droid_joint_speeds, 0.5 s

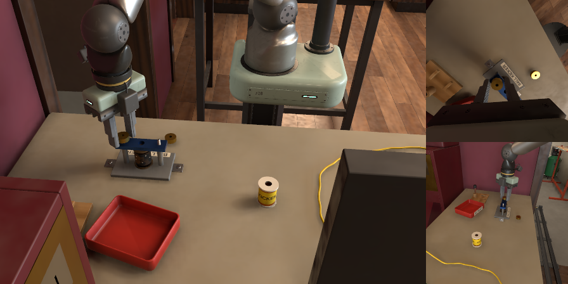R joints 52 35 30 91 -19 59 -73, 516 -290 78, 0 0 -100, -83 55 0, 32. Torso joints 475. Camera 1155 -41 601, -77 -8 -63, -11 99 1

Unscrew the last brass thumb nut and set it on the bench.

[-0.33, -0.08, -0.48, 0.00, 0.32, -0.05, 2.01, 0.71, -0.001]
